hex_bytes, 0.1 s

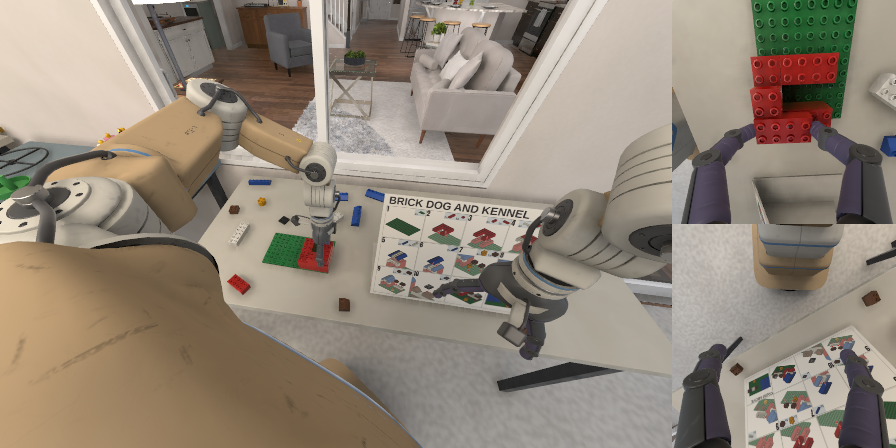R 246 397 133, 0 100 0, -74 0 67, 126, tips 0 -74 146, 0 74 147. L -36 569 392, 0 100 0, 19 0 98, 56, tips 0 36 146, 0 -37 146. Base. Head 42 48. Camera 640, 0 75 67, 100 0 0

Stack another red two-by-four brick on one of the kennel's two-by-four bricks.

80080080080080080000080080080080080080080280480F800800800AAC800800800800800800800800800800800
